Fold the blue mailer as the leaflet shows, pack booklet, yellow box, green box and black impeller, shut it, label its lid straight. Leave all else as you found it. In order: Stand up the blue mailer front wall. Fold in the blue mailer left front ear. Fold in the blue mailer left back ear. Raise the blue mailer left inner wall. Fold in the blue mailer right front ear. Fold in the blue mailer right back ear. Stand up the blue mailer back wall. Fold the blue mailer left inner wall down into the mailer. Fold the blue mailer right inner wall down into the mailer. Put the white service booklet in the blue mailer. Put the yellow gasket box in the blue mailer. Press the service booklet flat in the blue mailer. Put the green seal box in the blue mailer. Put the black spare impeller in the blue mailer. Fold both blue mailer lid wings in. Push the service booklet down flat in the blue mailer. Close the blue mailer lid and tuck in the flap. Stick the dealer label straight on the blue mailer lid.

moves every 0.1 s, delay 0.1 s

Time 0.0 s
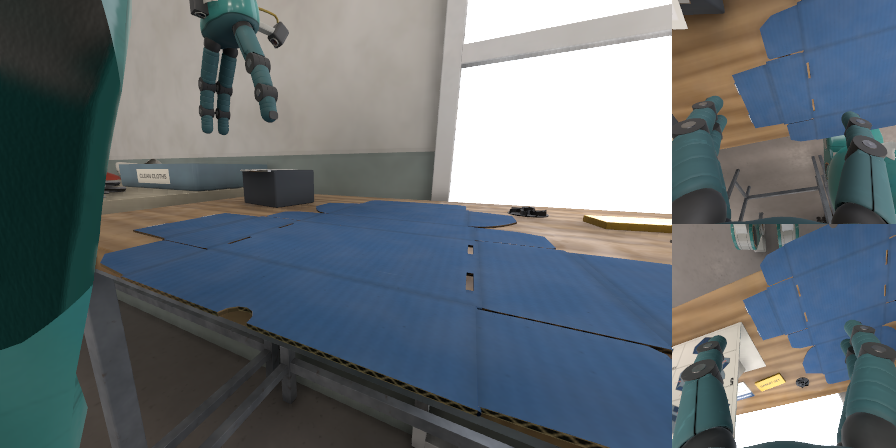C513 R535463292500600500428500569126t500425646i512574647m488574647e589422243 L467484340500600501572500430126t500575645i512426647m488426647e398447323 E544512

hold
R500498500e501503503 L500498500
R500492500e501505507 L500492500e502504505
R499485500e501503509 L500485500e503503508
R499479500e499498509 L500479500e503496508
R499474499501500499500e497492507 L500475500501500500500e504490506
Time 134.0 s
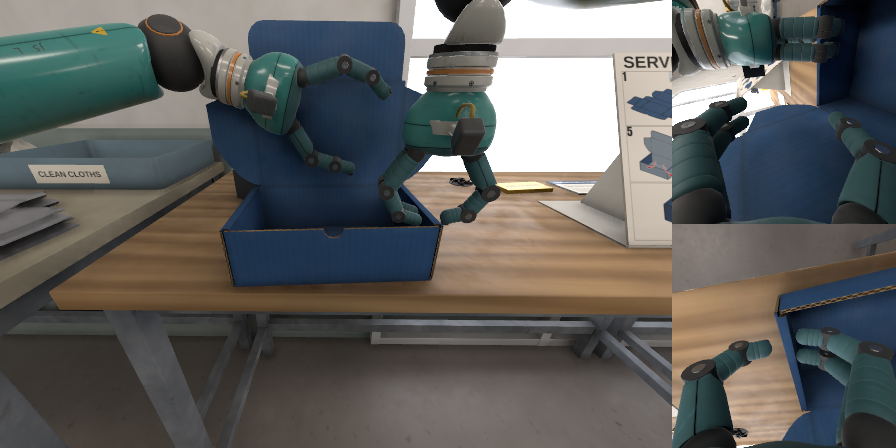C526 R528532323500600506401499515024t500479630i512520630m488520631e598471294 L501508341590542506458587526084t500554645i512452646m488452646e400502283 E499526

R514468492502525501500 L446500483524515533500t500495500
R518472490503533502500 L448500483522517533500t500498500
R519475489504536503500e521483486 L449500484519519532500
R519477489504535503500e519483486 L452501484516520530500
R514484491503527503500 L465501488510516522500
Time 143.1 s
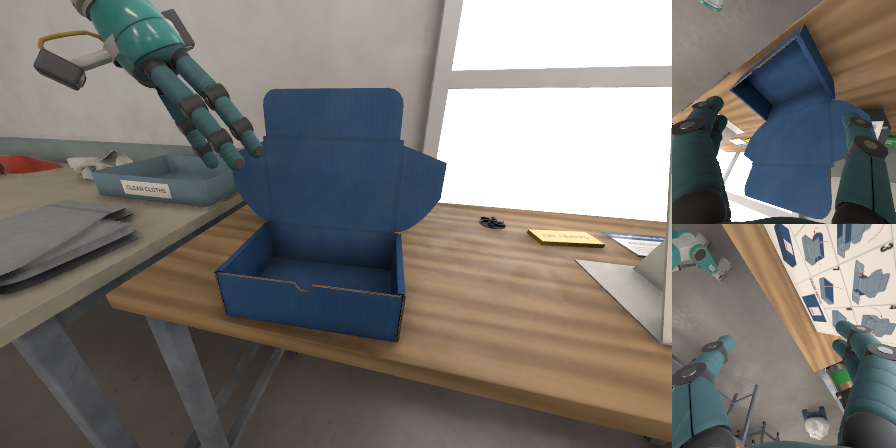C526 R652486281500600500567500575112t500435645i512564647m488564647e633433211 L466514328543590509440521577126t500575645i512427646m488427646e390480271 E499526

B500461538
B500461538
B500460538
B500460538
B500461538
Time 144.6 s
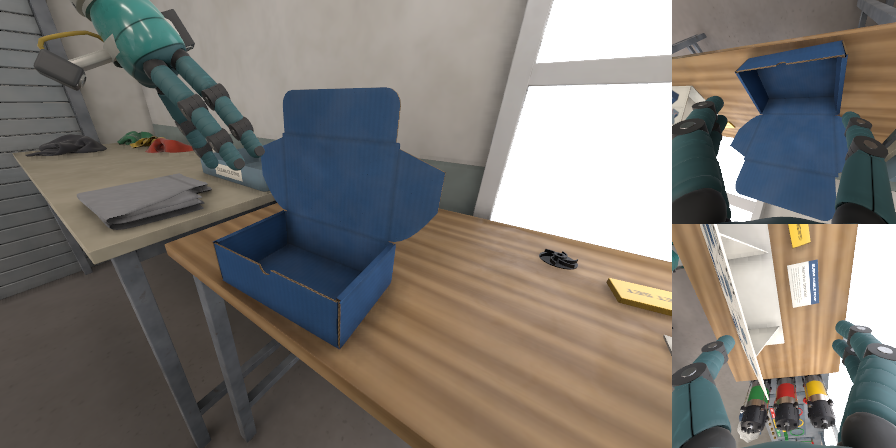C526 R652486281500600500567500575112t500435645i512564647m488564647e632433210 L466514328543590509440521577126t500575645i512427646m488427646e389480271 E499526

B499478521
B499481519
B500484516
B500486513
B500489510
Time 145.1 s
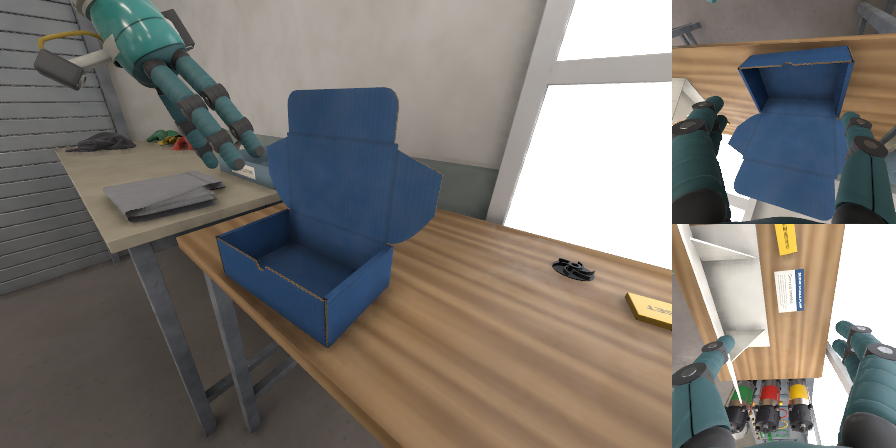C526 R652486281500600500567500575112t500435645i512564647m488564647e631433210 L466514328543590509440521577126t500575645i512427646m488427646e389480272 E499526

B500492508
B500495505
hold
hold
hold
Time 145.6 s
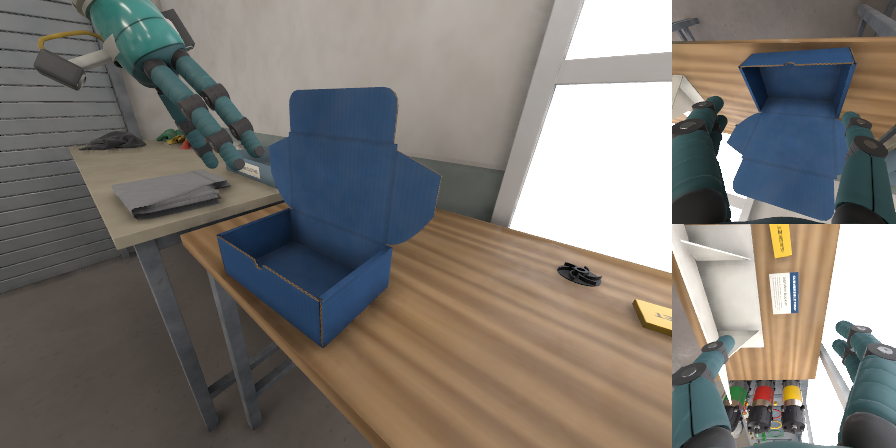C526 R652486281500600500567500575112t500435645i512564647m488564647e631433209 L466514328543590508440521577126t500575645i512427646m488427646e388480272 E499526

R500507500
R500517501
R500530501
R499541501
R499549502
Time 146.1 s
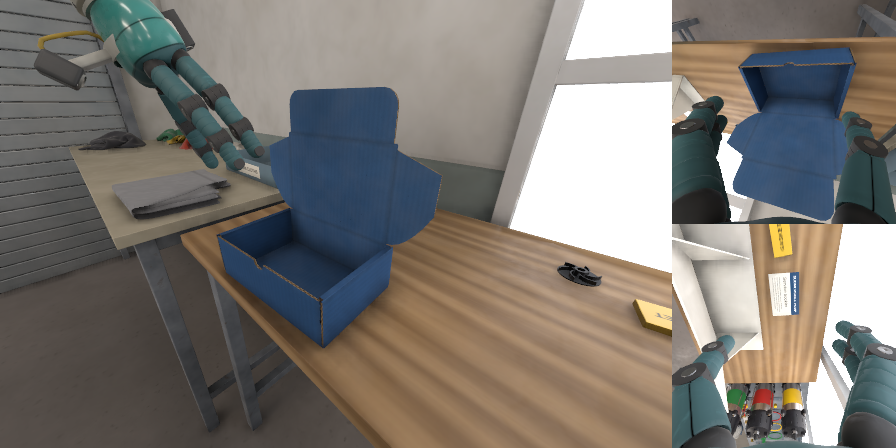C526 R651496281500600500567500575112t500435645i512564647m488564647e631434209 L466514328543590508440521577126t500575645i512427646m488427646e389480272 E499526

R499552502
R499553502
R499554502
R500553502
R500551502
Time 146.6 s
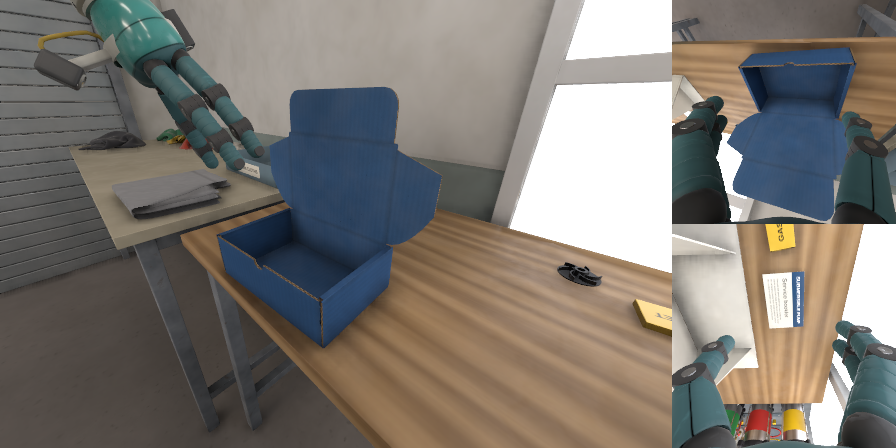C526 R651525282500600500567500575112t500435645i512564647m488564647e634440215 L466514328543590508440521577126t500575645i512427646m488427646e389480272 E499526

R500550502500499499500
R499545502
R499534501
R500521500
R500510500
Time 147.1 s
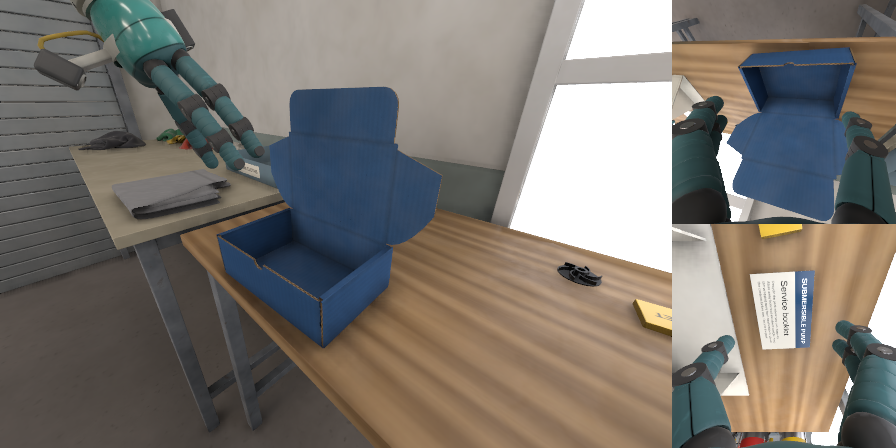C526 R650548283500600500566500575112t500435645i512564647m488564647e637450221 L466514328543590508440521577126t500575645i512427646m488427646e389480272 E499526

hold
R500500500
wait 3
R500499500
hold
hold
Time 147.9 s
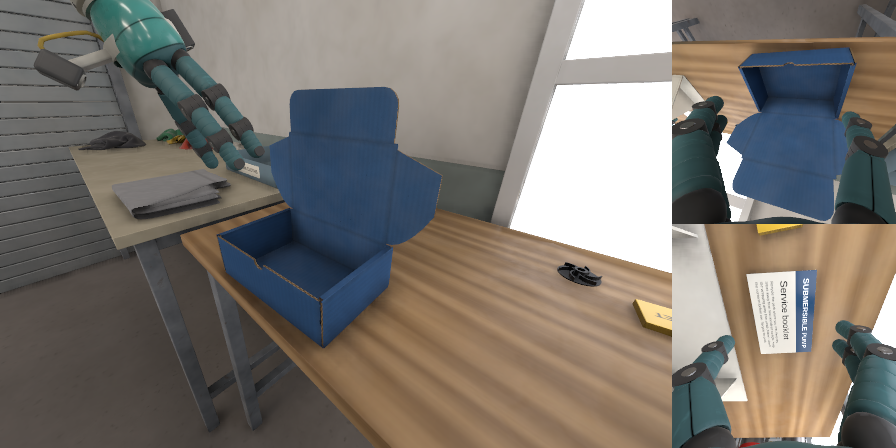C526 R651549283500600500566500575112t500435645i512564647m488564647e637450221 L466514328543590508440521577126t500575645i512427646m488427646e389480272 E499526

hold
R500503500
R500508500
R500516500
R500521500
R500523500
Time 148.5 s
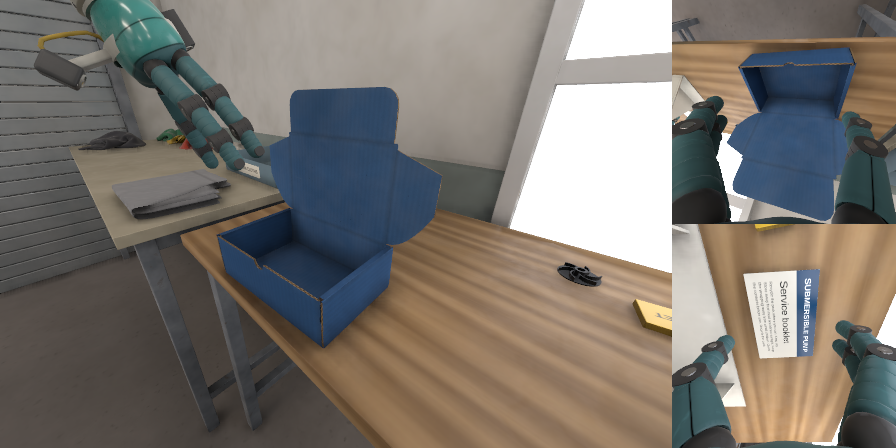C526 R650555283500600500566500575112t500435645i512564647m488564647e638454223 L466514328543590508440521577126t500575645i512427646m488427646e389480272 E499526

R500522500
R500519500
R500515500
R500510500
R500506500
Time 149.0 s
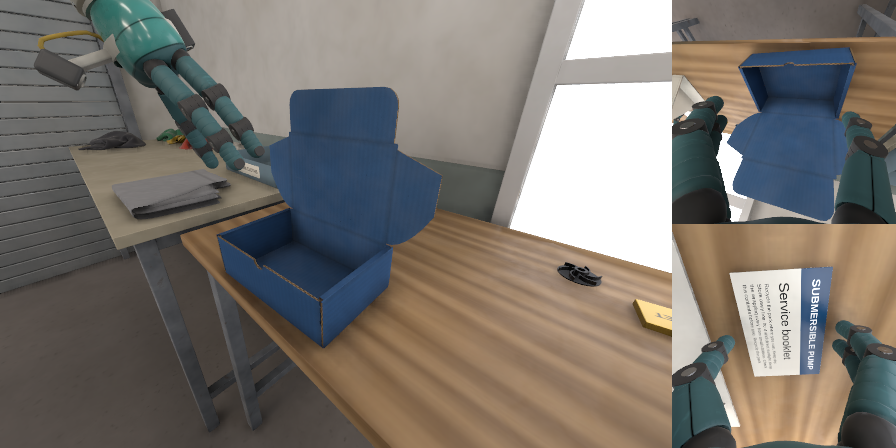C526 R650564283500600500566500575112t500435645i512564647m488564647e638459225 L466514328543590508440521577126t500575645i512427646m488427646e389480272 E499526

hold
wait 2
R500501500
R500502500
R500503500t500504501i500498501m500498501
R500503500t500508501i500495501m500495501
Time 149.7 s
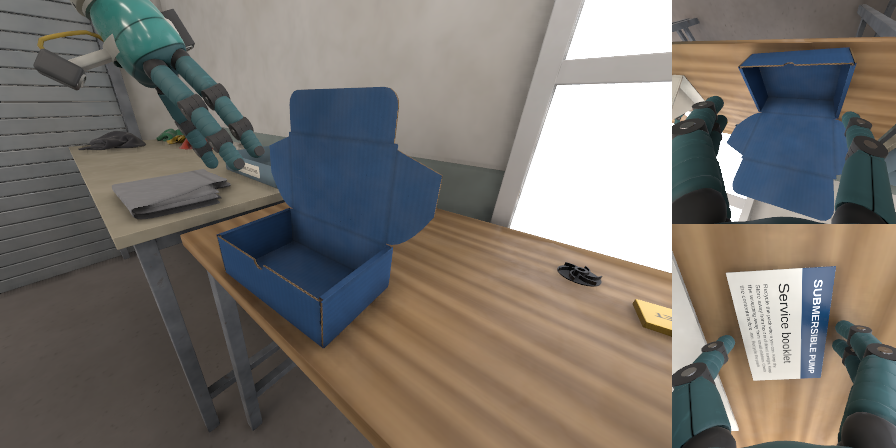C526 R650565283500600500566500575112t500435645i512564647m488564647e638460225 L466514328543590508440521577126t500575645i512427646m488427646e389480272 E499526

R500502500t500501500i500499500m500500499
R500501500t500502500i500498500m500498500
Rt500506501i500496501m500496501
R500501500t500509501i500493501m500494501
R500502500t500509501m500494501
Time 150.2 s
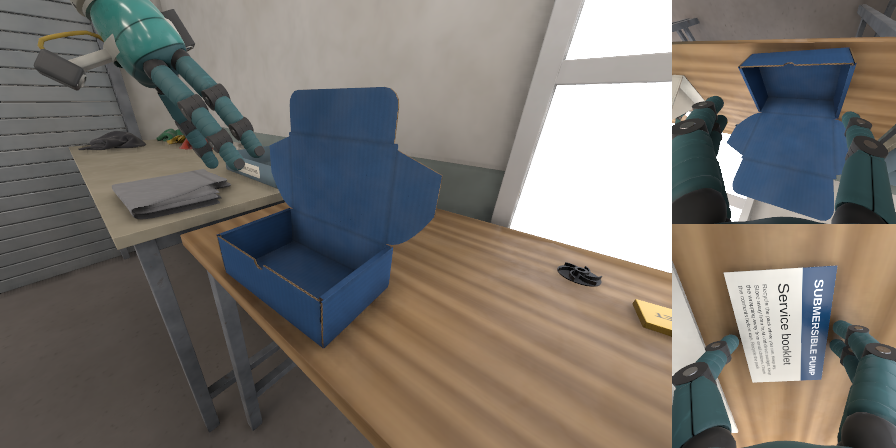C526 R651566283500600500566500575101t500441646i512560647m488559648e639461226 L466514328543590508440521577126t500575645i512427646m488427646e389480272 E499526

R500503500
Rt500506500i500495500m500496500
Rt500501500i500499500m500500499
Rt500502500i500498500m500498500
Rm500499500
Rt500505500i500496500m500497500
R500504499500501500500
R502504499500502500500m500497500
R503503499500503500500i500496500m500496500
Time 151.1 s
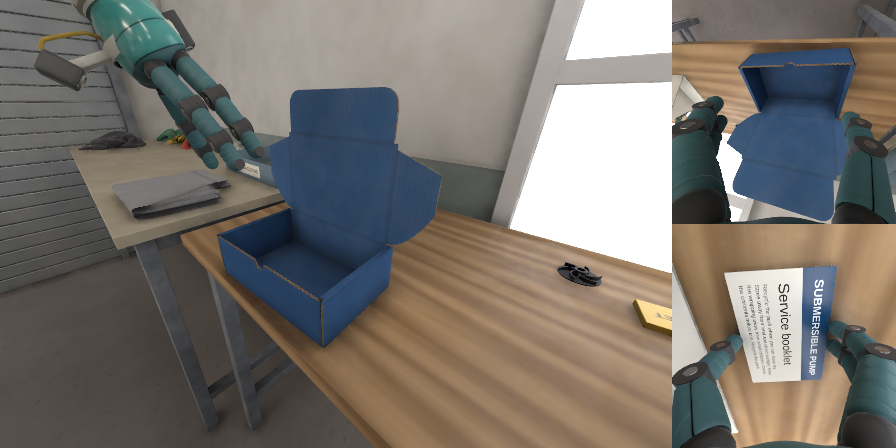C526 R651566283500600500566499575095t500444646i512556647m488556647e639461226 L466514328543590508440521577126t500575645i512427646m488427646e389480272 E499526

R504503498499503500500t500506500
R504503498499503500500i500496500
Rt500504500i500497500m500498500
Ri500498500m500499500
R502503499t500502500i500499500
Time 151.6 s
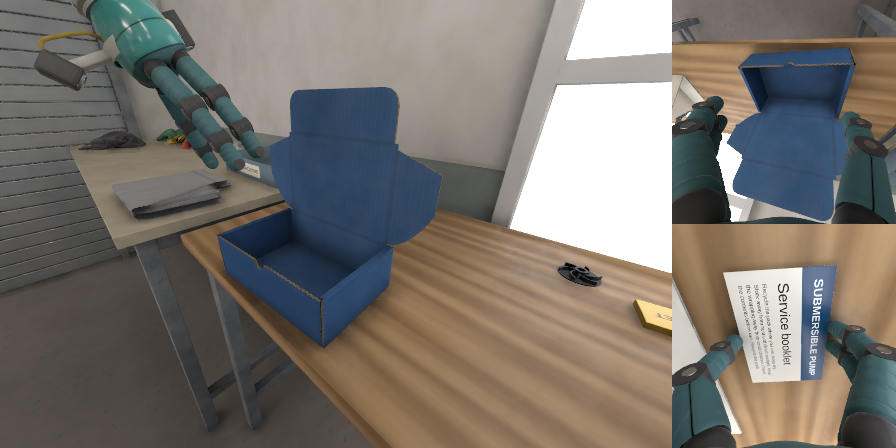C526 R652566283500600500569500572095t500444645i512556646m488556646e639461226 L466514328543590508440521577126t500575645i512427646m488427646e389480272 E499526

hold
Rt500501501m500500501
Ri500500501 B499499500
B496495500
B491491500
Rt500502500m500499500 B486486500
Rt500504500i500497500m500497500 B482481500
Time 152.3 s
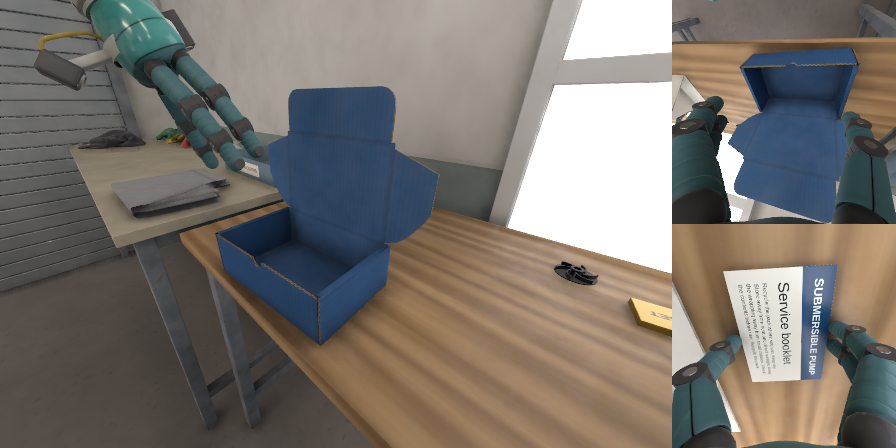C526 R652566283500600500569500572097t500443646i512557647m488557647e640461224 L466514328543590508440522577126t500575645i512427646m488427646e390479271 E499526

Rt500506500i500496500m500496500 B478477500
Ri500495500 B475474499
Rt500504500i500496500 B472471499
Rt500503500i500497500m500498500 B469468499
Rt500502500i500498500 B467465500
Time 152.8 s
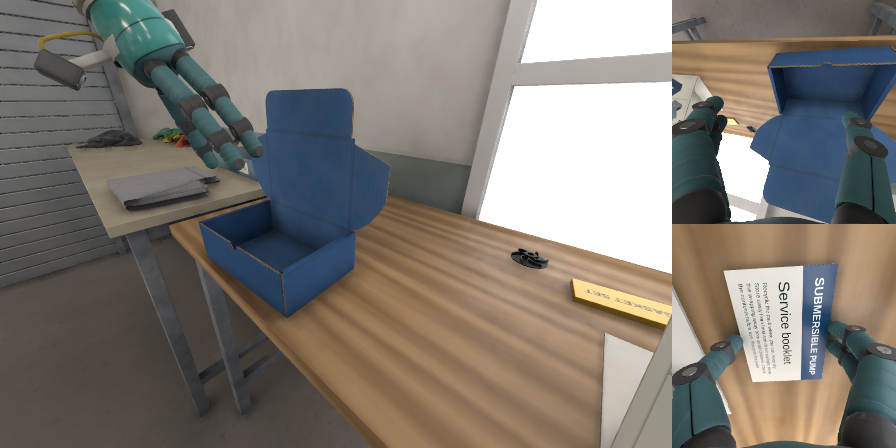C526 R652566283500600500569500572095t500444645i512556646m488556647e641461224 L466514328543590508440522577126t500575645i512427646m488427646e391480270 E499526

Rt500502500m500499500 B465464500
Rt500501501i500499501 B464463499
B464463499
Rm500499501 B465463499
Rt500501500 B466464500
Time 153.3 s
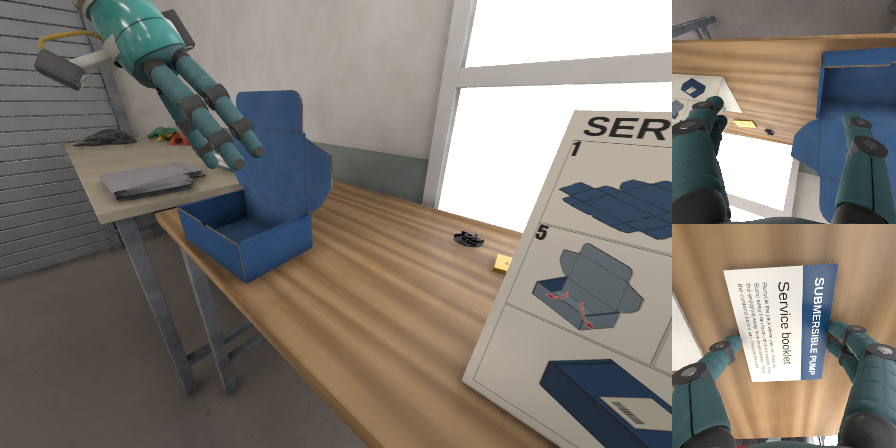C526 R652566283500600500569500572096t500443646i512557647m488557646e641461224 L466514328543590508440521577126t500575645i512427646m488427646e391480271 E499526

B467465500
Rt500503500 B468467499
Rt500505500i500497500m500497500 B471470499
Ri500496500m500496500 B474474499
B478478500
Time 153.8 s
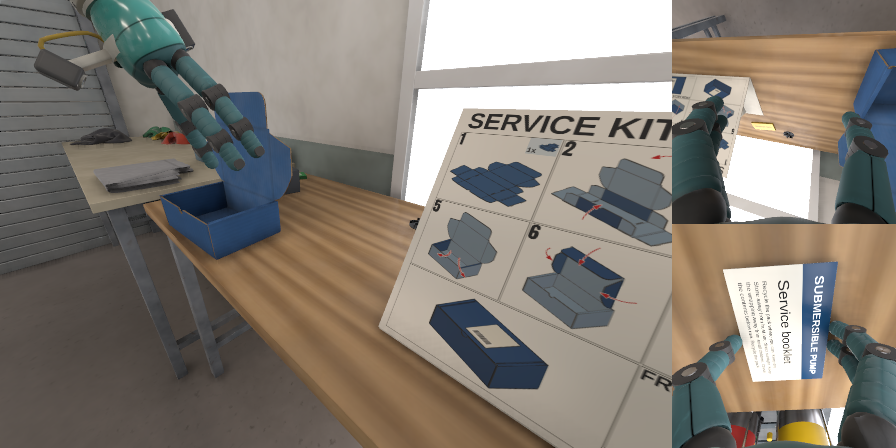C526 R652566283500600501569499572095t500444645i512557647m488557647e640461225 L466514328543590509440521577126t500575645i512427646m488427646e390480271 E499526

B482482500
Rt500503501i500498501m500498501 B487486500
Rt500502501 B491490500
Rm500499500 B495495500
Rt500501500i500499500
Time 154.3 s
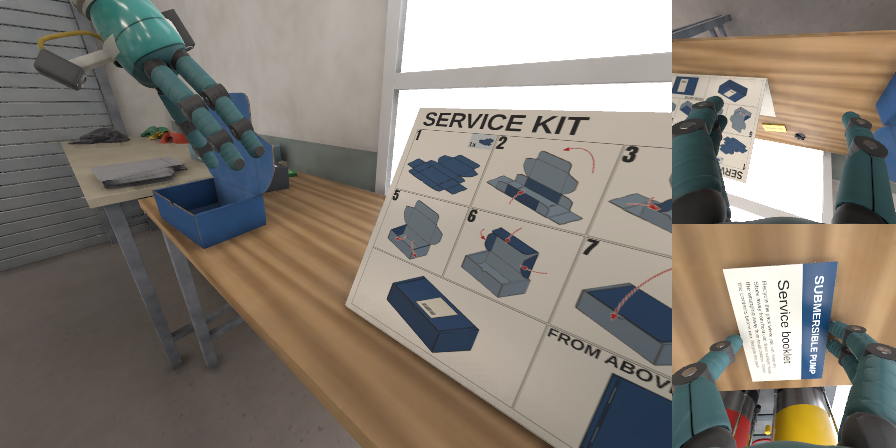C526 R652566283500600500569500572096t500444646i512556647m488557647e639461226 L466514328543590509440521577126t500575645i512427646m488427646e389480272 E499526

Rt500502500i500498500
hold
hold
R501500500500500500500t500501500
Ri500498500m500499500 B499501500
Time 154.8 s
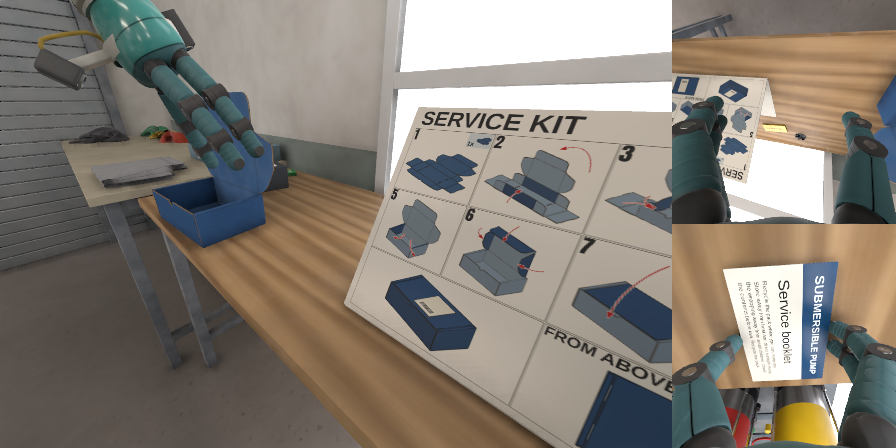C526 R652566283500600500569500572096t500444645i512557646m488557646e639461226 L466514328543590508440521577126t500575645i512427646m488427646e389480272 E499526

B496505500
Ri500499500 B491509500
B486514500
B483518500
B479522500
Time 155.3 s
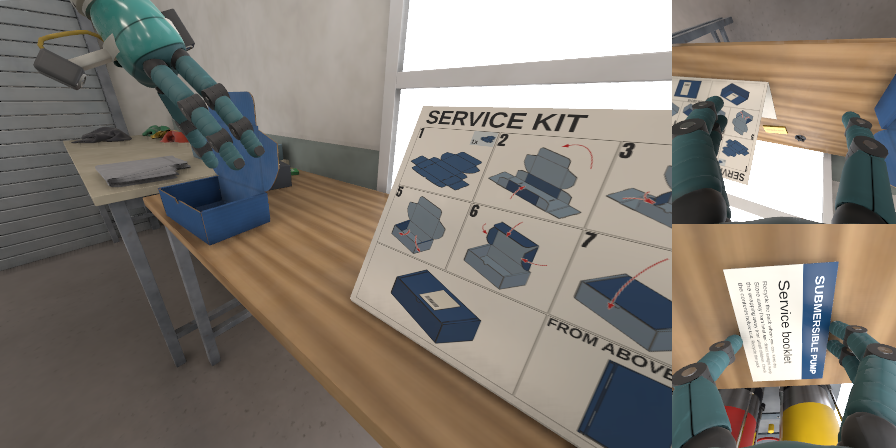C526 R652566283500600500569500572096t500444645i512557646m488557646e637461225 L466514328543590508440521577126t500575645i512427646m488427646e387479271 E499526

B476526500
R499500499 B472529500
B470532500
B468534500
B466535499
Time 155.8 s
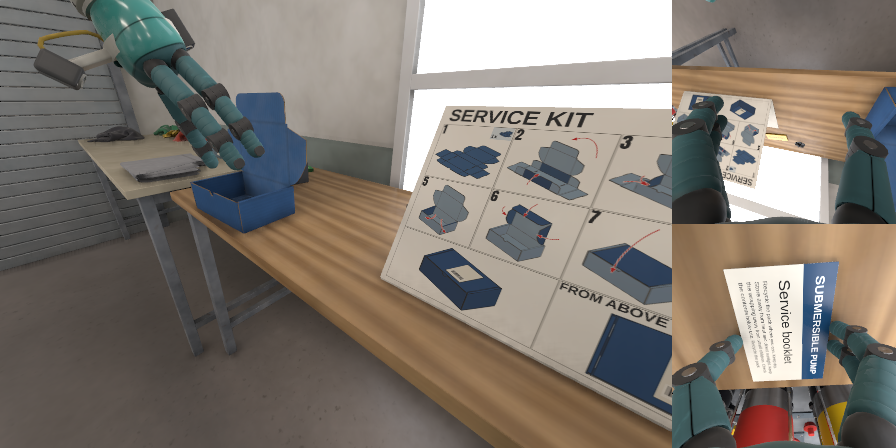C526 R652566283500600500569500572096t500444645i512557646m488557646e637461224 L466514328543590508440521577126t500575645i512427646m488427646e387480271 E499526

B465537499
B465538500
B465538500
B465537500
B466535500
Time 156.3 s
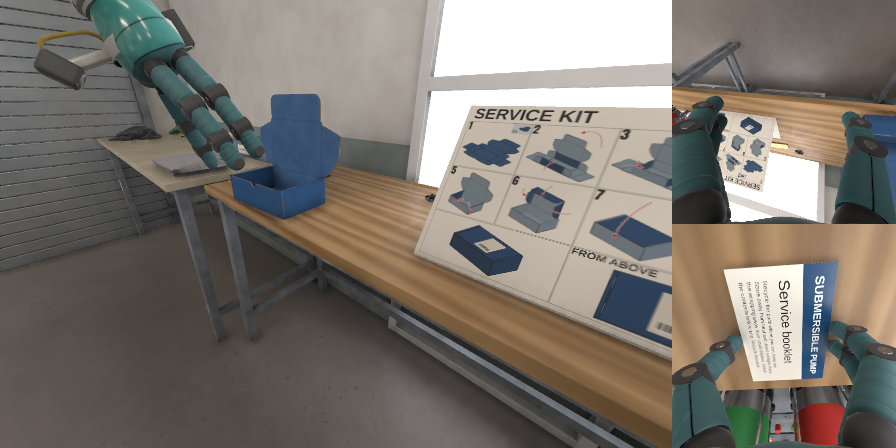C526 R652566283500600500569500572096t500444645i512557646m488557646e637461224 L466514328543590508440521577126t500575645i512427646m488427646e387480270 E499526

B467533500
B470532500
B473529500
B476526500
B479522500
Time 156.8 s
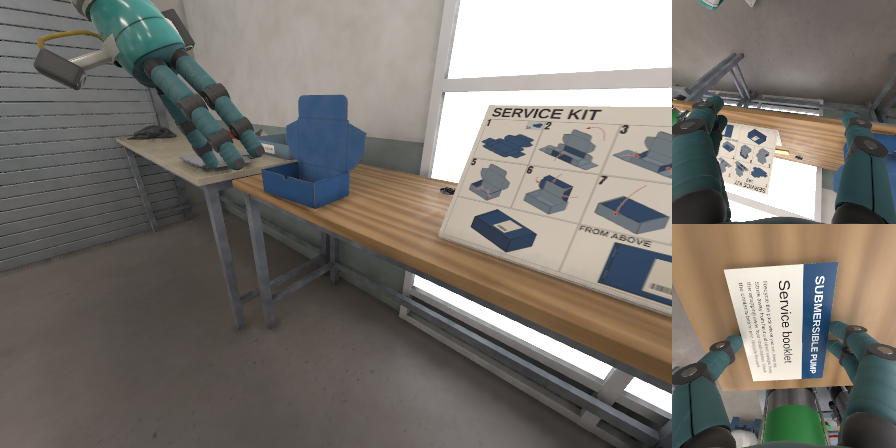C526 R652566283501600500569499572095t500444645i512557646m488557646e638461225 L466514328543590509440521577126t500575645i512427646m488427646e388480271 E499526

B482518500
B486514500
B491510500
B496505500
hold
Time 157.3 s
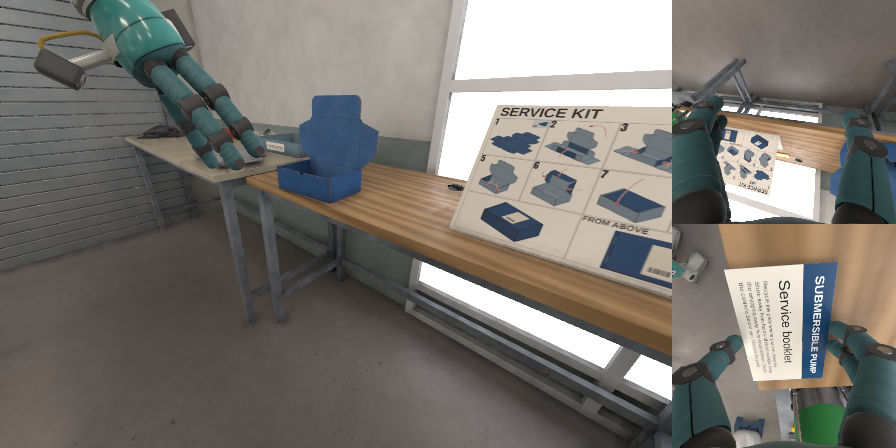C526 R652566283501600500569499572095t500444645i512557646m488557646e639461226 L466514328543590509440521577126t500575645i512427646m488427646e389480273 E499526

Rt500499500
hold
Rt500501500
hold
hold
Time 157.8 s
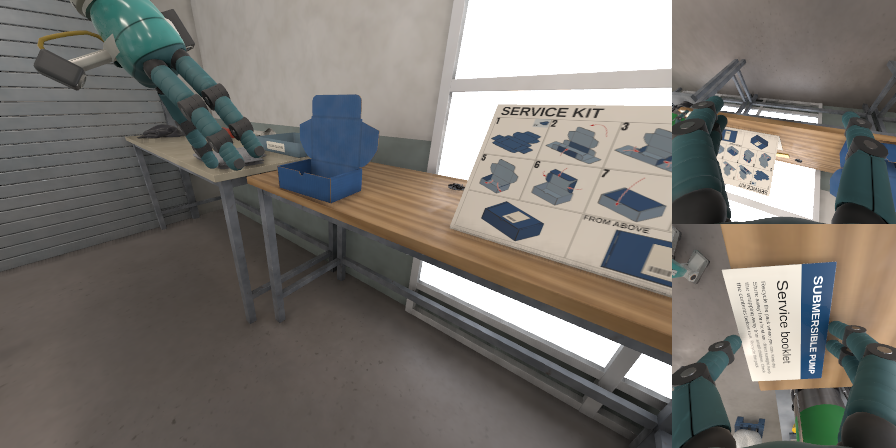C526 R652566283500600500569500572096t500443645i512556646m488556646e639461226 L466514328543590508440521577126t500575645i512427646m488427646e389480272 E499526

hold
R498500498
R495500496
R492501493t500500501
R490501491t500499500i500501500m500501500
R491500491501499500500t500497500i500502500m500502500
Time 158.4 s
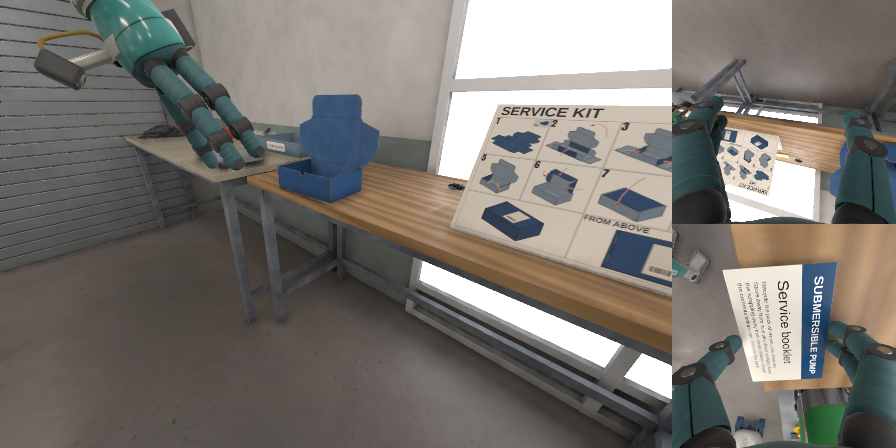C526 R650566281501600500569500572096t500443645i512556646m488557646e638459224 L466514328543590508440521577126t500575645i512427646m488427646e389480272 E499526

R492500492502499499500t500501500i500498500m500498500
R494498493504500496500t500503501i500496501m500496501
R494496494507501492500t500508501i500493501m500493501
R494495493510500490500t500509501i500493501m500493501
R493496492511500490500t500500499i500498500m500497500
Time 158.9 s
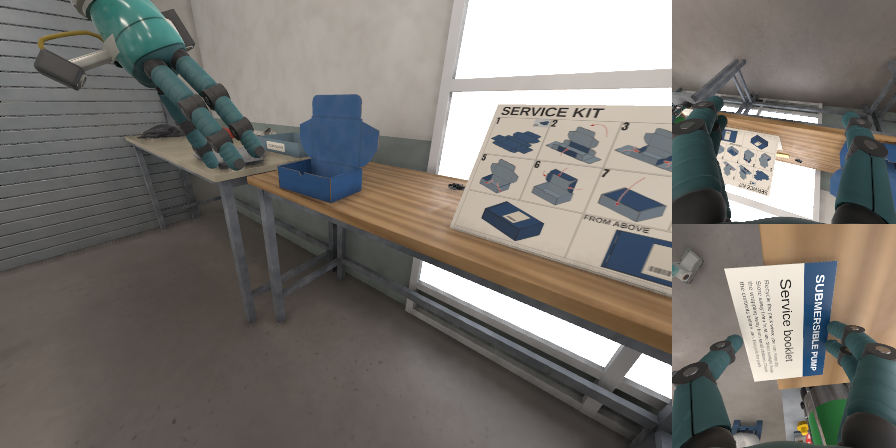C526 R646565277509599508569488572089t500447646i512553647m488553647e637451220 L466514328543590508440521577126t500575645i512427646m488427646e389480272 E499526

R493499493511500490500t500499499i500498499m500497499
R494502495510500491500t500499499i500497499m500496499
R495503495509500491500t500503500i500496500m500496500
R496503495509500491500t500504500i500495500m500495500
R496503496510500491500t500505500i500495500
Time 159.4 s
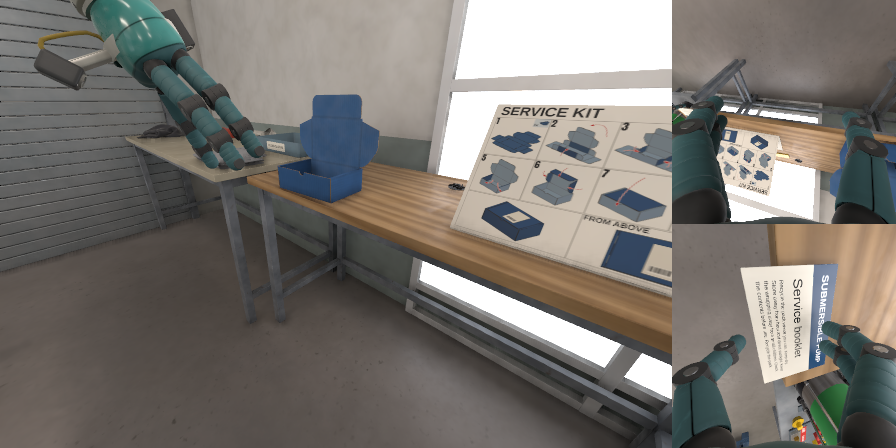C526 R643565273526593526564463568081t500449645i512548646m488547646e637448218 L466514328543590508440521577126t500575645i512427646m488427646e389480272 E499526

R496503496510500491500i500495500m500495500
R497502498509500492500t500503500i500495500m500496500
R498503499508500493500t500506500i500495500m500495500
R499503500507500493500t500499500i500499500m500499500
R500503500506500494500t500503500i500497500m500496500
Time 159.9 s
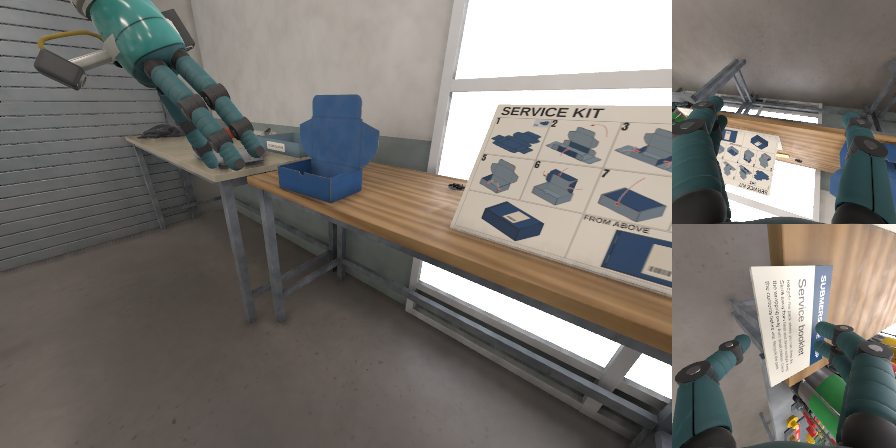C526 R641566272539583541557444560068t500455645i512541646m488541646e638453218 L466514328543590508440521577126t500575645i512427646m488427646e389480272 E499526

R500503500506500494500t500503500i500497500
R500503500506500494500t500509500i500495500m500495500
R499503500506500494500t500510500i500495500m500495500
R499502500506500495500i500495500m500495500
R500502500504500496500t500505500i500495500m500495500
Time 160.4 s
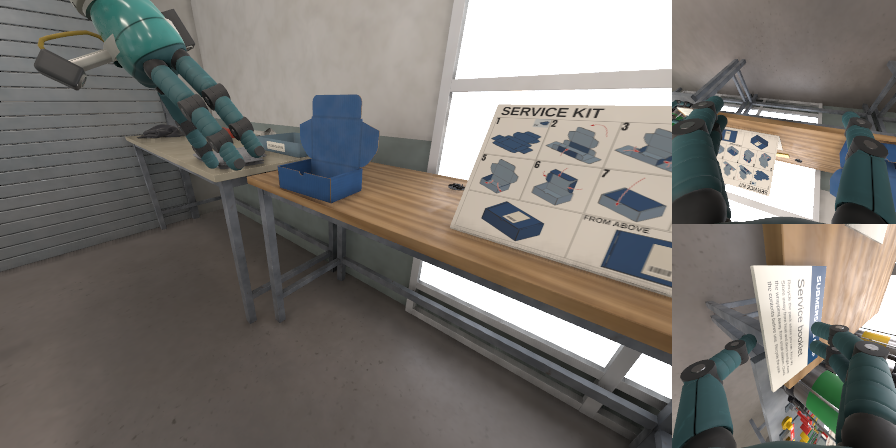C526 R641568272547573550550432553055t500463646i512536647m488536647e639460219 L466514328543590508440521577126t500575645i512427646m488427646e389480272 E499526

R500501499503500497500t500505500i500495500m500495500
R500500500t500501500i500499500m500499500
Rt500505499i500496499m500496499
Rt500502500i500497500m500498500
Rt500504500i500497500m500497500
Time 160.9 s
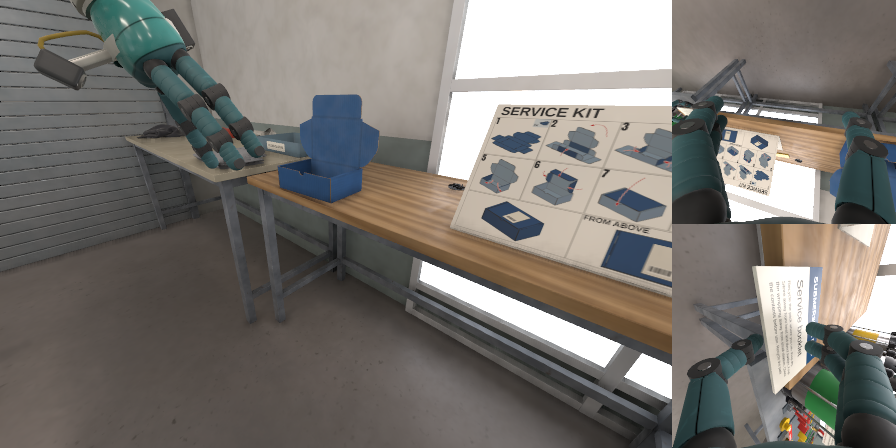C526 R641568272550569552548428550043t500470645i512530646m488530646e640461219 L466514328543590508440521577126t500575645i512427646m488427646e389480272 E499526

hold
Rt500504500i500497500m500497500
Rt500510498i500492499m500492499
Rt500503500i500496500m500496500
Rt500502500
Rt500506499i500495499m500495499
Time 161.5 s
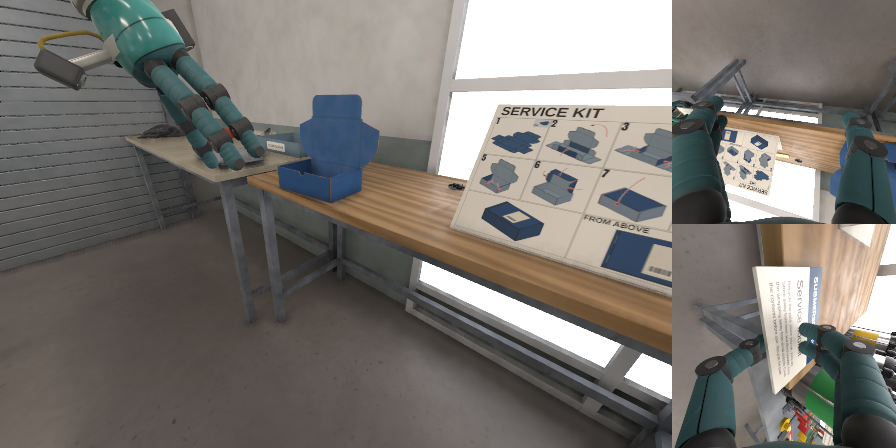C526 R641568272550569552548428550030t500477645i512524646m488524646e640461219 L466514328543590508440521577126t500575645i512427646m488427646e389480272 E499526

Rt500498501i500500501m500500501
Rt500499500
Rt500502500i500498500m500498500
Rt500509497i500494498m500494498
Rt500514496i500489497m500489497
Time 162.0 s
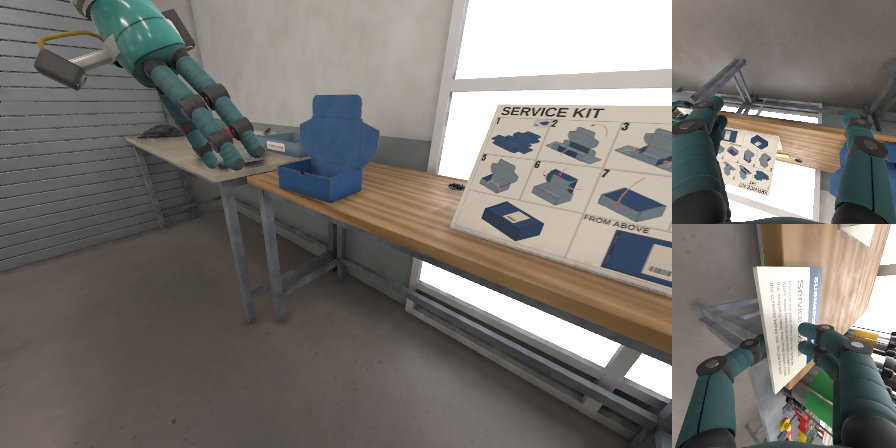C526 R641568272550569552548428550024t500480644i512521646m488521646e640461219 L466514328543590508440521577126t500575645i512427646m488427646e389480272 E499526

Rt500514495i500489497m500489497
Rt500511496i500491497m500491497
Rt500491504i500503502m500503502
Rt500488505i500505503m500505503
Rt500498502i500502502m500502502
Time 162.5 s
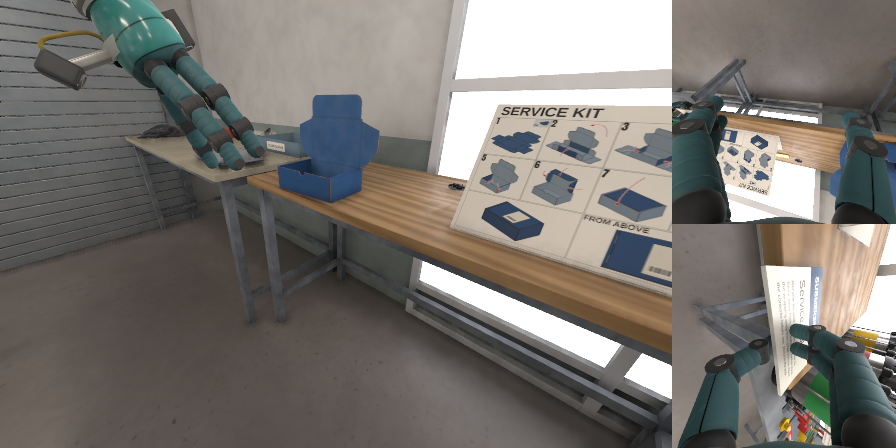C526 R641568272550569552548428550016t500483645i512516646m488516646e640461219 L466514328543590508440521577126t500575645i512427646m488427646e389480272 E499526

R500499500t500509497i500494498m500494498
R500498500t500513495i500492497m500492497
R501497500t500513494i500490496m500490496
R501496501t500510496i500492497m500491497
R501495501i500492497
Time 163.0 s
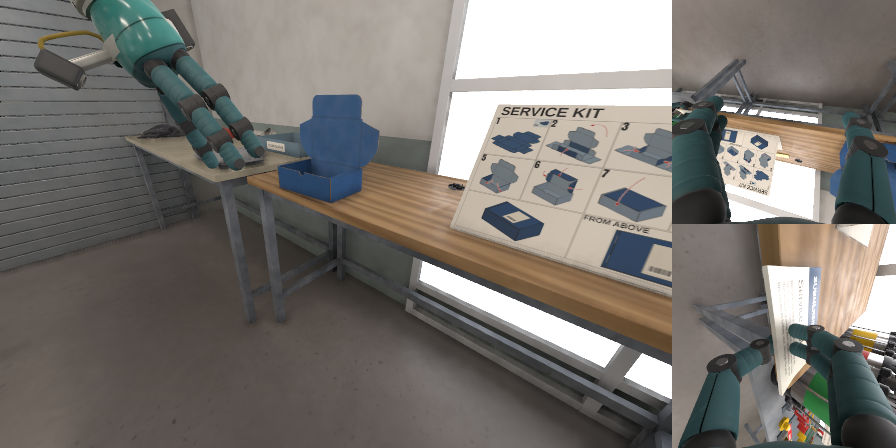C526 R642567273550569552548428550004t500491642i512512644m488512645e639460219 L466514328543590508440521577126t500575645i512427646m488427646e389480272 E499526

R501493501
R501492501t500508497i500492497m500492497
R501491501i500492498m500491497
R501490501t500508497
R501492501
